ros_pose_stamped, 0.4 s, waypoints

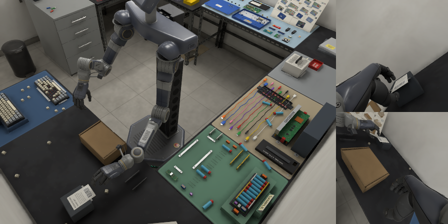R 488 -36 953, -7 1 -100, 86 51 -6, 51, tips 15 14 124, 21 80 125, 4 80 125, -12 81 122, -27 83 109. L 682 405 881, 77 -1 -64, -64 0 -77, 33, tips 15 -23 125, 24 -71 125, 6 -71 125, -10 -40 66, -22 -39 59. Base. Camera 815 1048 2075, -44 -49 -75, -77 64 3
right_pose: {position: {x: 0.4884, y: -0.0359, z: 0.9534}, orientation: {x: -0.497, y: -0.867, z: 0.014, w: 0.031}}
right_gripper: {position: 0.0514}
right_thumb: {thumb_x: 0.0147, thumb_y: 0.0135, thumb_z: 0.1243}
right_index: {index_x: 0.0212, index_y: 0.0799, index_z: 0.1253}
right_middle: {middle_x: 0.0040, middle_y: 0.0800, middle_z: 0.1249}
right_ring: {ring_x: -0.0125, ring_y: 0.0809, ring_z: 0.1218}
right_little: {little_x: -0.0273, little_y: 0.0830, little_z: 0.1092}
left_pose: {position: {x: 0.6824, y: 0.4045, z: 0.8809}, orientation: {x: -0.639, y: 0.642, z: -0.302, w: 0.297}}
left_gripper: {position: 0.0331}
left_thumb: {thumb_x: 0.0145, thumb_y: -0.0227, thumb_z: 0.1247}
left_index: {index_x: 0.0237, index_y: -0.0706, index_z: 0.1254}
left_middle: {middle_x: 0.0059, middle_y: -0.0710, middle_z: 0.1251}
left_ring: {ring_x: -0.0098, ring_y: -0.0401, ring_z: 0.0658}
left_little: {little_x: -0.0216, little_y: -0.0394, little_z: 0.0594}
base: {forward: 0.0000, left: 0.0000, turn_left: 0.000}

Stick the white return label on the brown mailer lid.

right_pose: {position: {x: 0.4887, y: -0.0358, z: 0.9533}, orientation: {x: -0.497, y: -0.867, z: 0.014, w: 0.031}}
right_gripper: {position: 0.0515}
right_thumb: {thumb_x: 0.0148, thumb_y: 0.0132, thumb_z: 0.1244}
right_index: {index_x: 0.0211, index_y: 0.0804, index_z: 0.1262}
right_middle: {middle_x: 0.0040, middle_y: 0.0802, middle_z: 0.1249}
right_ring: {ring_x: -0.0125, ring_y: 0.0808, ring_z: 0.1217}
right_little: {little_x: -0.0275, little_y: 0.0834, little_z: 0.1091}
left_pose: {position: {x: 0.7171, y: 0.4047, z: 0.8608}, orientation: {x: -0.633, y: 0.637, z: -0.311, w: 0.310}}
left_gripper: {position: 0.0312}
left_thumb: {thumb_x: 0.0145, thumb_y: -0.0237, thumb_z: 0.1247}
left_index: {index_x: 0.0237, index_y: -0.0696, index_z: 0.1254}
left_middle: {middle_x: 0.0060, middle_y: -0.0700, middle_z: 0.1251}
left_ring: {ring_x: -0.0099, ring_y: -0.0401, ring_z: 0.0666}
left_little: {little_x: -0.0207, little_y: -0.0388, little_z: 0.0594}
